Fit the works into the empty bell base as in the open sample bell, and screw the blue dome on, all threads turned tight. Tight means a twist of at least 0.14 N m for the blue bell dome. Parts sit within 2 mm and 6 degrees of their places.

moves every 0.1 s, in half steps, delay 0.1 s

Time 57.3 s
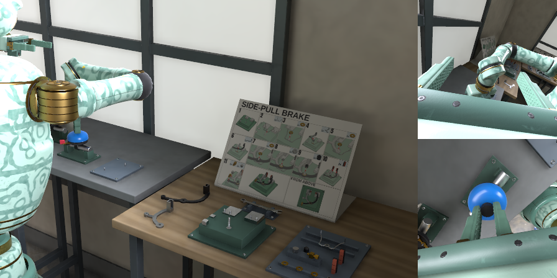C522 R386676701499600501521501402021e446620658 L359603716597506478479488403110e252642704

R506502497496606498500
R506502497497608500500
R507502496497600500500
R507502496497562500500
R507502496497522500500
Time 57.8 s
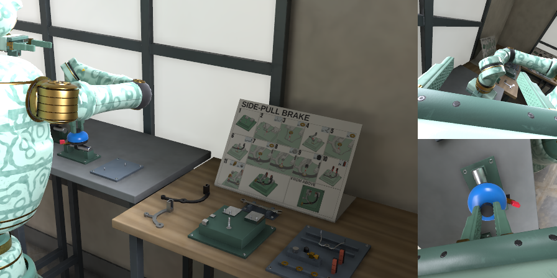C522 R386675701500600501430500428021e445627657 L359603716597506478479488403110e252642704

hold
hold
R506502497497500500510
R507502496497500500508
hold
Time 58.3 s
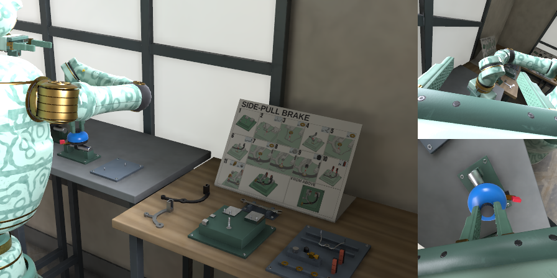C522 R386676701500600500423500436031e445628657 L359603716597506478479488403110e252642704

hold
R497498500500476500500
R497498500501436499500
R500498500503408500500
R499498499501398501500
